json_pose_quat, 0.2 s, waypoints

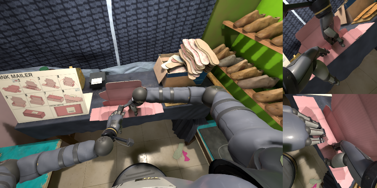R 466 -38 784, -25 -16 -96, 87 40 -29, 54, tips 21 37 125, 21 105 124, 4 108 125, -12 107 122, -28 104 102. L 422 53 778, 36 -10 -93, -89 24 -37, 96, tips 15 12 123, 21 -106 124, 4 -107 126, -13 -107 121, -28 -104 102. Base. Head -10 50. Camera 124 -14 1377, 63 -11 -76, -17 -98 0
{"right": {"position": [0.466, -0.038, 0.784], "rotation": [0.063, -0.533, -0.833, 0.135], "gripper": 0.054, "thumb": [0.021, 0.037, 0.125], "index": [0.021, 0.105, 0.124], "middle": [0.004, 0.108, 0.125], "ring": [-0.012, 0.107, 0.122], "little": [-0.028, 0.104, 0.102]}, "left": {"position": [0.422, 0.053, 0.778], "rotation": [0.115, -0.595, 0.780, -0.153], "gripper": 0.096, "thumb": [0.015, 0.012, 0.123], "index": [0.021, -0.106, 0.124], "middle": [0.004, -0.107, 0.126], "ring": [-0.013, -0.107, 0.121], "little": [-0.028, -0.104, 0.102]}, "base": [0.000, 0.000, 0.000], "head": [-0.176, 0.872]}

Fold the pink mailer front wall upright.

{"right": {"position": [0.458, -0.039, 0.773], "rotation": [0.082, -0.525, -0.832, 0.157], "gripper": 0.052, "index": [0.021, 0.106, 0.124], "middle": [0.008, 0.102, 0.127]}, "left": {"position": [0.411, 0.063, 0.783], "rotation": [0.095, -0.573, 0.803, -0.134], "index": [0.021, -0.106, 0.125], "middle": [0.003, -0.108, 0.125]}}
